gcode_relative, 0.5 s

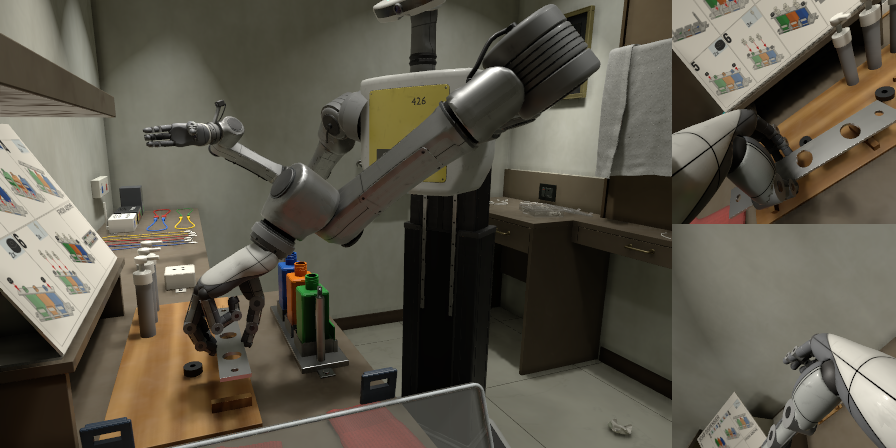R 411 -560 375, 76 65 -3, 65 -76 -9, 104, tips 9 -10 133, 25 112 135, 7 113 135, -11 113 131. L 690 66 73, 0 0 -100, -86 50 0, 32, tips 15 -27 134, 26 -75 135, 8 -75 135, -11 -45 61. Base. Camera 1033 573 361, -74 -65 -20, -66 75 -1

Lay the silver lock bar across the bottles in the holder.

T1 G91 G1 X-0.4 Y-0.1 Z0.1
T2 G91 G1 X-79.1 Y-7.9 Z70.6 A0.0 B0.0 C0.0 S16.9
T2 M100 (thumb) -1.1 4.7 2.2
T2 M100 (index) 0.3 -2.7 1.3
T2 M100 (middle) 0.2 -2.0 1.1
T2 M100 (ring) 0.0 -2.1 -0.7
